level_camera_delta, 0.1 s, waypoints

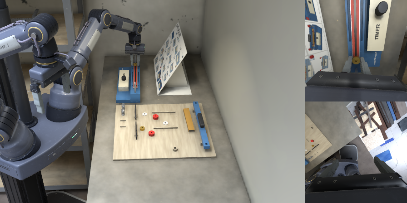R -292 617 919, 0 100 0, -45 0 -89, 110. L -99 1051 1945, 0 100 0, -100 0 7, 24. Base. Camera 1138, 0 56 83, 100 0 0

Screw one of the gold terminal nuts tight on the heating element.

R500500500500500500500 L500499501500500500507 B500499500
